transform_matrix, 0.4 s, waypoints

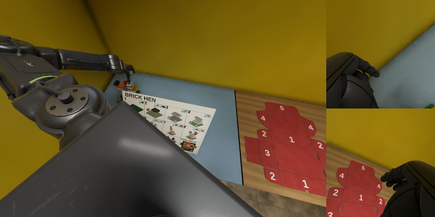R 460 -333 1290, 0 0 -100, 100 0 0, 81, tips 13 -10 103, 18 89 104, 3 90 105, -11 90 102, -24 88 86. L 371 539 977, 0 -1 -100, -88 -48 1, 54, tips 12 6 104, 13 -84 105, 5 -37 62, -9 -34 54, -18 -33 49. Base. Head 40 61. Camera 100 42 1520, 37 31 -88, 65 -76 0
right matrix: -0.001 1.000 -0.001 0.460 1.000 0.001 0.002 -0.333 0.002 -0.001 -1.000 1.290; gripper: 0.081; thumb: 0.013 -0.010 0.103; index: 0.018 0.089 0.104; middle: 0.003 0.090 0.105; ring: -0.011 0.090 0.102; little: -0.024 0.088 0.086
left matrix: 0.484 -0.875 -0.003 0.371 -0.875 -0.484 -0.009 0.539 0.007 0.007 -1.000 0.977; gripper: 0.054; thumb: 0.012 0.006 0.104; index: 0.013 -0.084 0.105; middle: 0.005 -0.037 0.062; ring: -0.009 -0.034 0.054; little: -0.018 -0.033 0.049
base: 0.000 0.000 0.000
head: 0.705 1.070

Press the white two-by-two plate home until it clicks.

right matrix: -0.001 1.000 -0.002 0.461 1.000 0.001 0.001 -0.334 0.001 -0.002 -1.000 1.289
left matrix: 0.483 -0.876 0.000 0.371 -0.876 -0.483 -0.003 0.539 0.003 0.002 -1.000 0.987; gripper: 0.052; thumb: 0.013 0.005 0.105; ring: -0.009 -0.034 0.055; little: -0.018 -0.033 0.050
head: 0.704 1.069
